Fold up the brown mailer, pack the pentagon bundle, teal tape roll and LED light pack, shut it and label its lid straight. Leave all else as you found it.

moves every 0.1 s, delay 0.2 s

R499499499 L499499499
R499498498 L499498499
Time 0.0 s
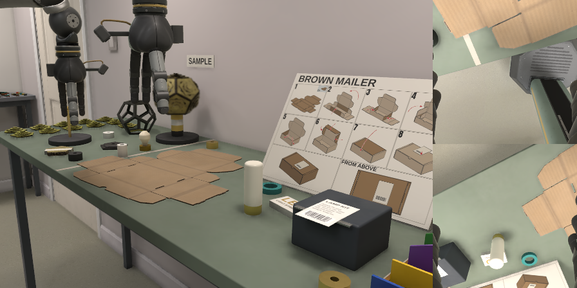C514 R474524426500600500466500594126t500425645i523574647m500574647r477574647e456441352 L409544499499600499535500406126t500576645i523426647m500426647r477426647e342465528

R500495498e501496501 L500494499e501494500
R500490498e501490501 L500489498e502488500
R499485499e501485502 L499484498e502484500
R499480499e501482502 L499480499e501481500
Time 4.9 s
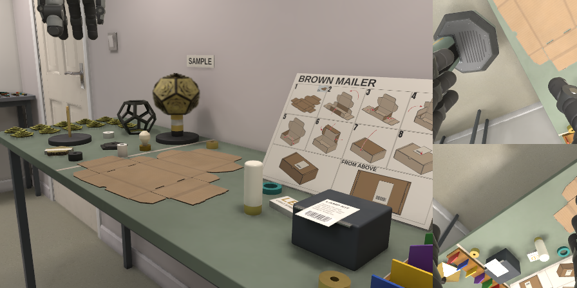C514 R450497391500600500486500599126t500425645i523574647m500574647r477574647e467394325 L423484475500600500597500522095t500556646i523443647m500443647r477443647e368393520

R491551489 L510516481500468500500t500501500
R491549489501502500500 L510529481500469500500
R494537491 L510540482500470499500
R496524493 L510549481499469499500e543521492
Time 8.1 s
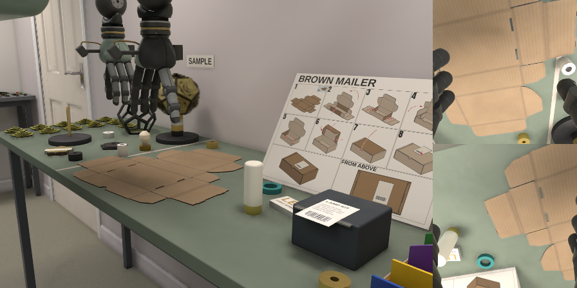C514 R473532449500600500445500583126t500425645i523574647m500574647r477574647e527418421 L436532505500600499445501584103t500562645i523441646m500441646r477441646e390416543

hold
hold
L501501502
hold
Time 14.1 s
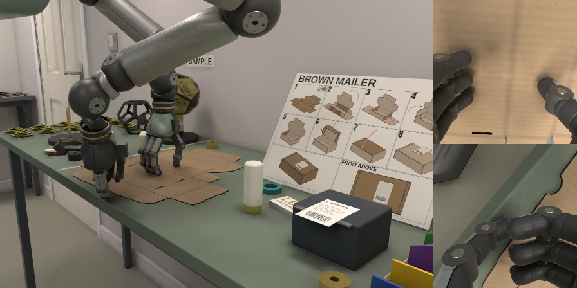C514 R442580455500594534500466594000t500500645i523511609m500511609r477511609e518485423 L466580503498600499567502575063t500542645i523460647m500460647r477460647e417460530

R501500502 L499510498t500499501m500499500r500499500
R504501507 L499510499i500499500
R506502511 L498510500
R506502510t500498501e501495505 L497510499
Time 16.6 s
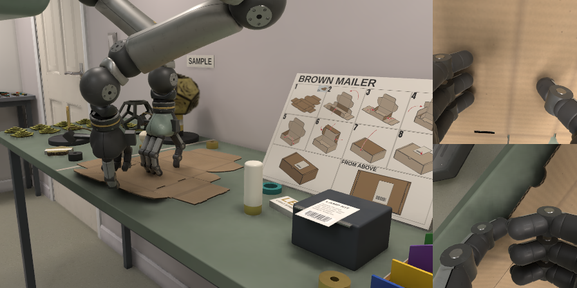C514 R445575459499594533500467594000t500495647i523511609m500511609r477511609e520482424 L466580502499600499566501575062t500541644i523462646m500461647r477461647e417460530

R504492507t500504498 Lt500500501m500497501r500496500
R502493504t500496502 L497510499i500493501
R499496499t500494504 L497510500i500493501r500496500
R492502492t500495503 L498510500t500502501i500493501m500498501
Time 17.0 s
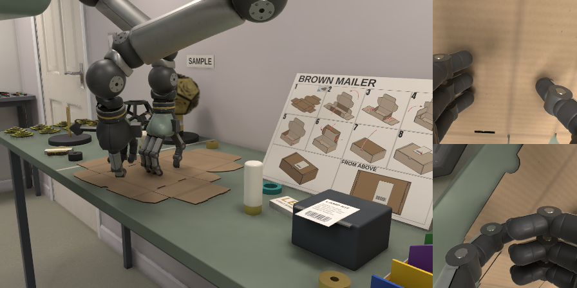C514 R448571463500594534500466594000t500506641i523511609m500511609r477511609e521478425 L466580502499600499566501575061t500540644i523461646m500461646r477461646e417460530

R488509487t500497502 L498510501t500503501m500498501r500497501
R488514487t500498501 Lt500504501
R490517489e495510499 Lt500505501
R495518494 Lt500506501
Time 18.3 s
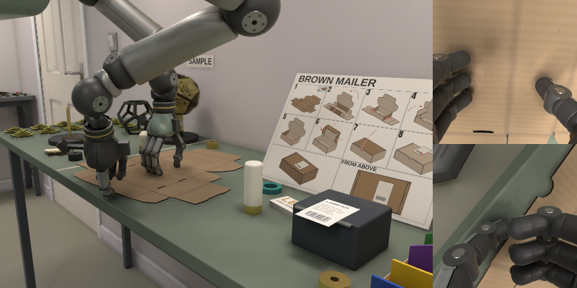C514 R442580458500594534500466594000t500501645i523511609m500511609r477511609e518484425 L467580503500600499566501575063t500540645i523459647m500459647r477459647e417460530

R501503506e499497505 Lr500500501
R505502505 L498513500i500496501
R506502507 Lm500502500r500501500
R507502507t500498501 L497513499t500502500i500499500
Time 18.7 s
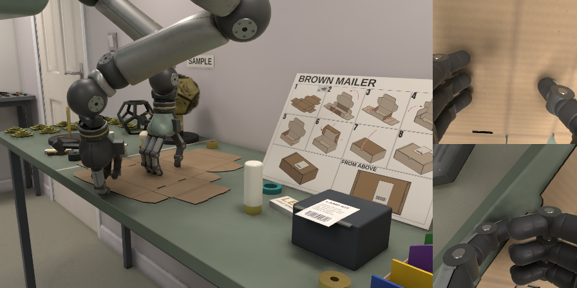C514 R439580461499594534499466594000t500502644i523511609m500511609r477511609e514487428 L467580503499600499566501575066t500542645i523459647m500459647r477459647e417460529

R506501506t500497502 Lt500495500i500502500m500503500r500503500
R507501506 Lt500492500i500503500m500504500r500504500
R507501506t500497502 L497512499
R507500506
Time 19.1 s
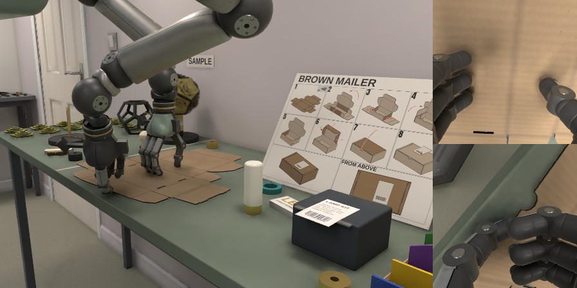C514 R440580462499594534499466594000t500501644i523511609m500511609r477511609e515485428 L467580503499600500566501575065t500543644i523460646m500460646r477460646e417460529

R507499505 Lt500493500m500502501r500502501
R507498504 Lt500495500i500501501
R507498504t500501500 Lm500501501r500501501
R506498503t500503499 Lt500496500i500500501
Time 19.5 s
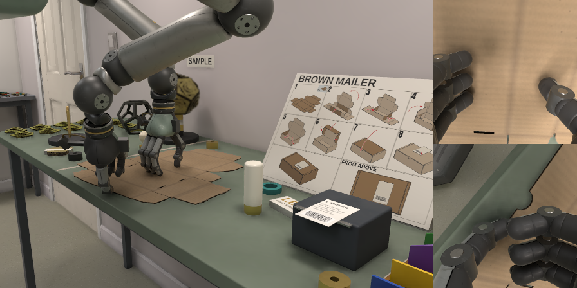C514 R440579463498594534499466594000t500497646i523511609m500511609r477511609e516485428 L466580503499600500566501575065t500543645i523461646m500460646r477460646e417461530

hold
Rt500505498 Lt500497501m500500501
Rt500506498 Lr500500501
R506500502502500497500t500507497
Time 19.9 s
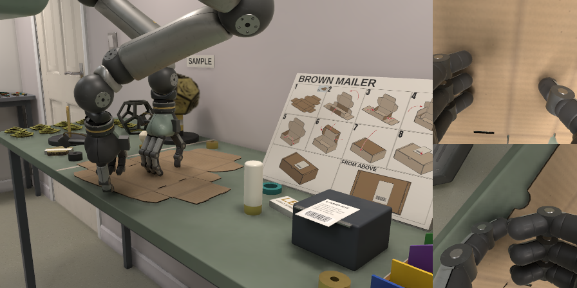C514 R441579463498594534499466594000t500496647i523511609m500511609r477511609e516485428 L467580503499600499565501576064t500543645i523461646m500460646r477460646e417461530

R505500502506500494500 Lt500498500
R504501502509500491500t500507496e493504508
R504500502510500490500t500508496e490501514
R504499502510501491500t500508496e490499515 Li500499501
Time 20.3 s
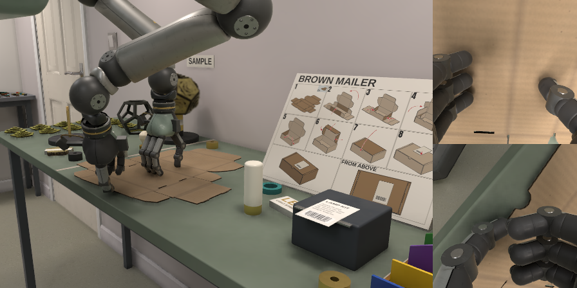C514 R441579463503592538497462592000t500497647i523511609m500511609r477511609e515485428 L467580503500600500565501576064t500543645i523461646m500461646r477461646e417460530

R505498503508501493500t500508496e492499513
R505496504506501495500t500509496
R506495505t500509496
R506494505502500498500t500509495
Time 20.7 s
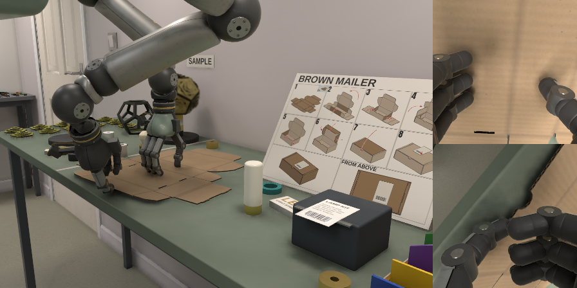C514 R440578463512586549492452587000t500498646i523511609m500511609r477511609e511487433 L467580503499600499565501576064t500543645i523461646m500461646r477461646e417461530

R507493506
R507492507t500509495
R507490508
R508490509500501499500
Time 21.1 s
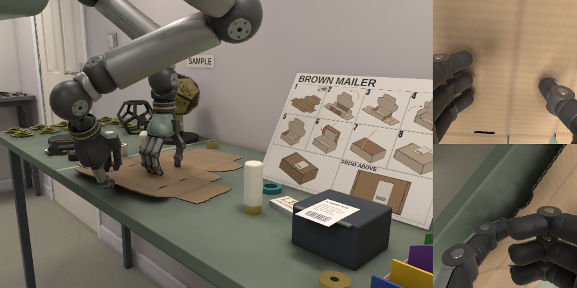C514 R441576463513586550491451586000t500499645i523511609m500511609r477511609e511487432 L467580503499600499565501576064t500543645i523461646m500461646r477461646e417461530

R508491510499501501500
R508492511498501502500
R508492511497500503500e504511474
R506496507496501503500t500507497e500513478 L497512500
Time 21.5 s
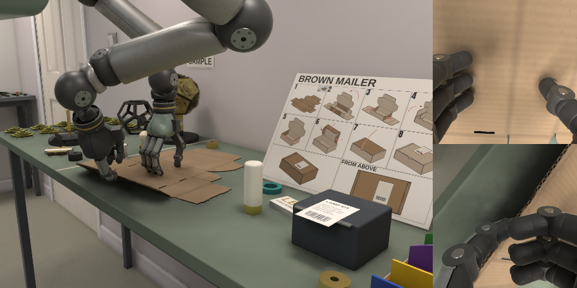C514 R442572464511587548493452588000t500501644i523511609m500511609r477511609e514491422 L467580503499600499565501576064t500543645i523461646m500461646r477461646e417461530

R498502498495501504500t500505498e495513482 L498511501
R491509491494500505500t500504499 L499510501501500499500
R488514489494500505500t500503499 L499510502
R490516489495500505500t500502500 L499510503
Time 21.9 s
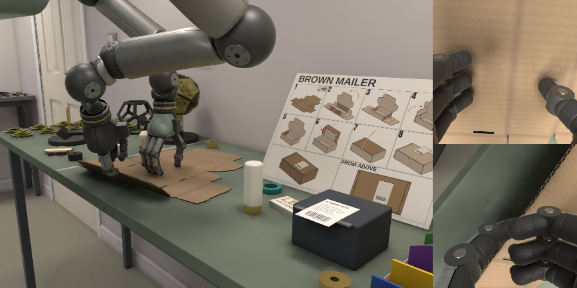C514 R442572464506591541496459591000t500504643i523511609m500511609r477511609e514497411 L467580503499600499565501576064t500542644i523460646m500460646r477460646e417460530

R495517494496500504500t500499500 L499510502
R500514499497500502500t500495502 Lr500502500
R500507500
R500502500t500496502
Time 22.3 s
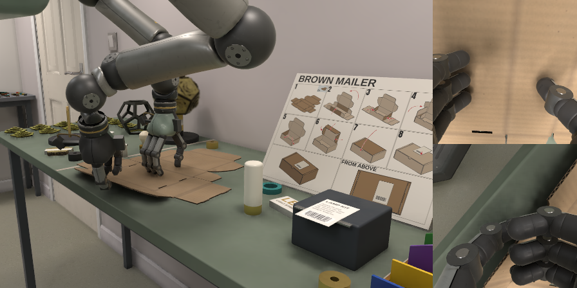C514 R439579461500594535498465594000t500505643i523511609m500511609r477511609e514498410 L467580503499600499565501576064t500541644i523459646m500458646r477458646e417460530

Rt500497501
Li500502500
R502500502 L499509502499500499500
R507500508 L499506503495500501500
R511499513 L499504504490500504500
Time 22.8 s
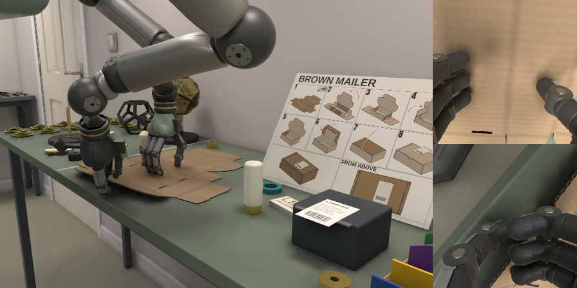C514 R439580461500594534498466594000t500501645i523511609m500511609r477511609e514498410 L467580503499600499565501576065t500541644i523459646m500458646r477458646e417460530

R512497514 L499502504486500506500t500503501i500501500m500501500
R510490512500499500500 L499501504483501507500t500505502
R507476509e503493508 L498500504481502508500t500507502
R506463509t500501500e502491517 L498500504481502508500t500509502
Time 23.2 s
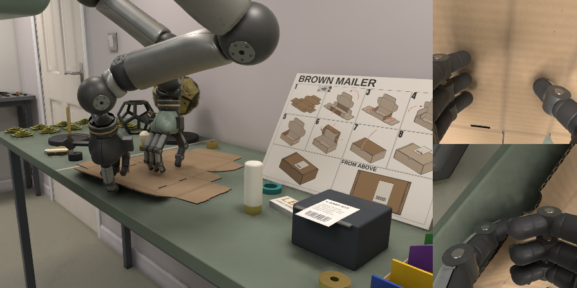C514 R443579465500594534498466594000t500500645i523511609m500511609r477511609e516496411 L468579505496599488565512575059t500537643i523460646m500460647r477460647e416461531

R509456512500500500500e506480527 L498500504482501508500t500510502
R512456515e510462537 L498501503485501507500t500511502
R514459518t500503499e513451538 L498502501489501505500t500512502
R513467516e512452529 L497503499493501503500t500514502
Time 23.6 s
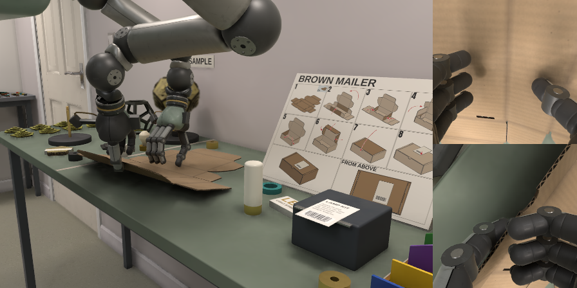C514 R447566469499594534498466594000t500498646i523511609m500511609r477511609e517491417 L469577507486592464564536567058t500536644i523460646m500460647r477460647e419463527

R510478512t500504499e509465516 Lt500515502
R504490506500500500500t500504498e505478509 Lt500516502
R498501498e501489506 L497505497500500501500t500517502
R492513491e497505501 L496506496503500500500t500518502
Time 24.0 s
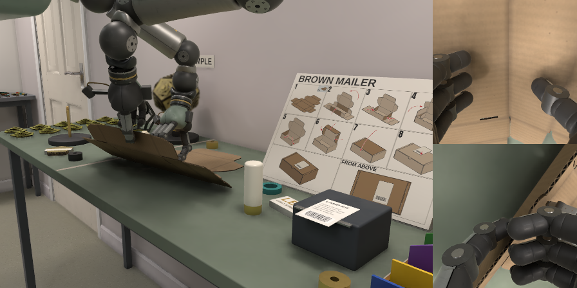C514 R452552475499594534498466594000t500499646i523511609m500511609r477511609e522473429 L469576508482588455564545563058t500536644i523460646m500460647r477460647e423465523

R487526486e493521495 L495508495507499498500t500519502
R484536483e492530489 L495510493512498496500t500520501
R486540484e494530485 L494512493516498495500t500521501
R491538488e496523483 L495513493518498494500t500522500
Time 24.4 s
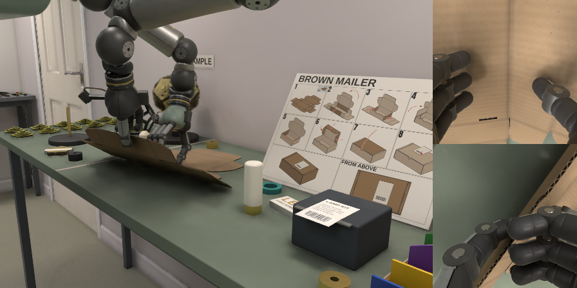C514 R449557472499594534498466594000t500500645i523511609m500511609r477511609e520474430 L469576507485591461564539566059t500537645i523460646m500460647r477460647e420464526

R495529493 L496514494517498494500
R498519496t500499500 L496514496515499495500t500521499
R499509498 L498514499512499496500
Rt500498501 L498513501507499498500i500500501
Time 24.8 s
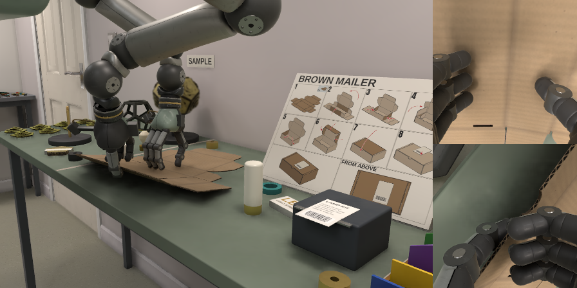C514 R445573467500594534498466594000t500502644i523511609m500511609r477511609e518485424 L468578504496599487565512575062t500540645i523460646m500460647r477460647e415461531

L498511501503500499500t500508499
Lt500501500
Rt500503499 Lt500496501m500503501
Rt500503498 Lt500493501i500502501
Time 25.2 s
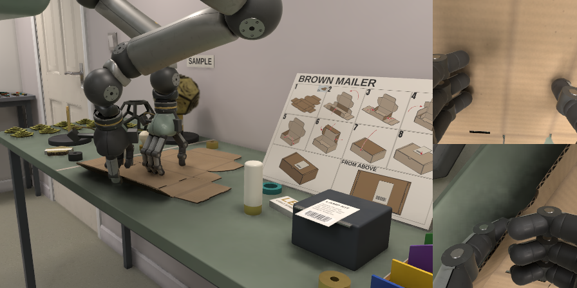C514 R445576467499594534498466594000t500498646i523511609m500511609r477511609e518486422 L468580504499600499565501576081t500557645i523458646m500458646r477459646e417462530

Rt500504498 Lt500490501i500503501m500504501r500501501
R499501499 Lt500488501
R500500499500501500500t500505497 Lt500486500m500505501r500502501
R504495500 Lt500485500i500505501m500506501
R509489502500503500500t500505497 Lt500485500m500507501r500503501
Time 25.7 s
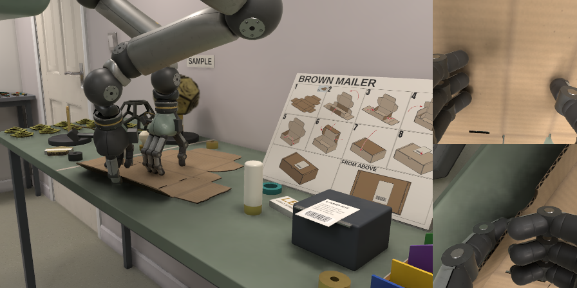C514 R445576467499594535498465594000t500498646i523511609m500511609r477511609e518486422 L468580504499600499565502576079t500554645i523458646m500457646r477458646e417462530

R516486504500507500500 Lt500486500
R521486506500512499500t500505497 Lt500487499i500506501m500508500
R525489508500514499500e505492500 Lr500502500
R528493510500515499500t500505497e506491499 Lt500491499i500506501
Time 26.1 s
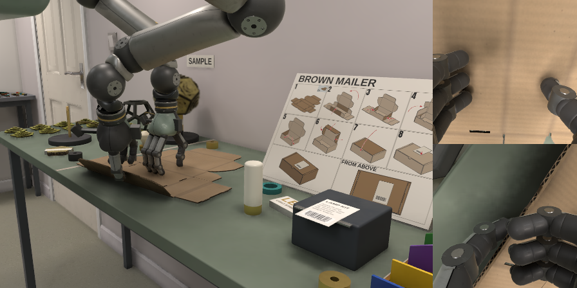C514 R448573467500594534503466594000t500499646i523511609m500511609r477511609e520485421 L468580504499600499565501576067t500544645i523459647m500458647r477460647e417462530

R530499511500516499500t500505497e506494496 Lm500507500
R528504511500514499500e505498494 Lt500496500
R523508511500509499500e505498494
R516509509 Lt500498500
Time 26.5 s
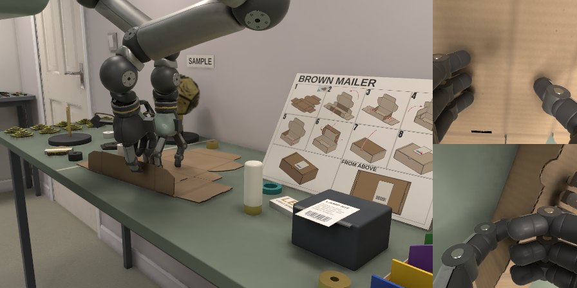C514 R458570471508594533523466591000t500500645i523511609m500511609r477511609e521482420 L468580504499600499565501576060t500538644i523460647m500460647r477461647e417462530

R509506506t500503499 Lt500499501r500500501
R505503503500501500500t500502500
Lt500500501
R502501501t500501501 Lt500501501
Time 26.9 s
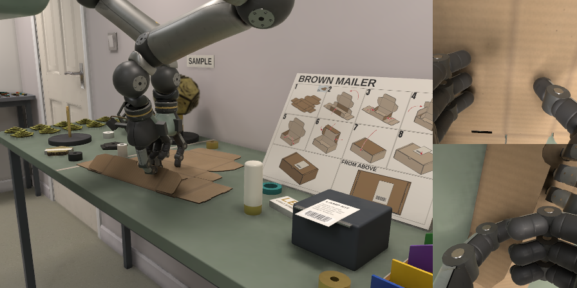C514 R464572474510594532530466589000t500502643i523511609m500511609r477511609e523481418 L468580504499600499565501576060t500538644i523460647m500460647r477461647e417462530

R497497498500499499500t500500501 Lr500499500
R489493494500497499500 Lt500502501m500503500
R481492492500492500500t500499501 Lt500503501r500498500
R480495493500490500500t500498501 Lt500504501
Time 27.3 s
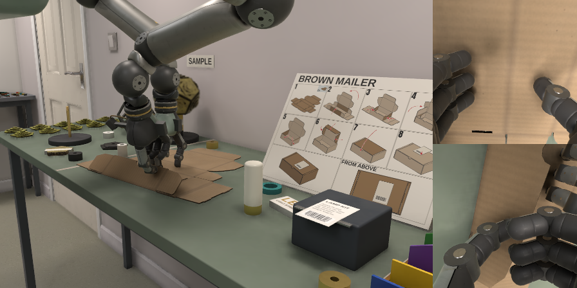C514 R464571473511594532530466589000t500503644i523511609m500511609r477511609e522482418 L468580504499600499565501576058t500538645i523460647m500462647r477461647e417462530

R488498496500493500500 Lt500505500m500502500
Rt500499501 Lm500501500
Rt500499501 Lt500506501
Lt500507501m500500501r500497501
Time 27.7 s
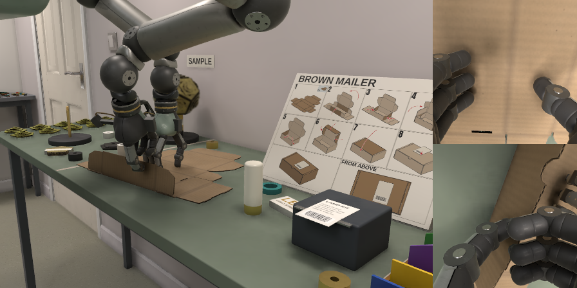C514 R457569470507594534519466592000t500501645i523511609m500511609r477511609e521483420 L468580504499600500565501576057t500538645i523460647m500462647r477461647e417462530

R501495498499497500500 L496506502t500508501i500504501m500499501
R503481491497490500500e510482500 L492495501t500512501i500500501m500494501r500492501
R507468486495482500500t500500499e517469497 L483485503t500515500i500495501m500489501r500488500e487485513
R511462485493477500500 L469481507t500510499i500491500m500489499r500487499e476482522
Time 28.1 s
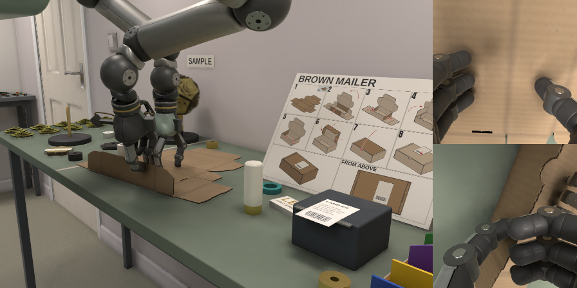C514 R457568470506594533517466592000t500500646i523511609m500511609r477511609e522482420 L468580504499600499565501576060t500541645i523460647m500463647r477461647e417461530

R518464489492473499500 L456483512t500503499i500492499m500493499r500495499e466485526
R530472500492470497500 L449487515t500499500m500498499r500500499e461486526
R539480509493469496500 L449492518t500497500i500497499r500503500e459488523
R544482513493468497500 L450497521t500498500
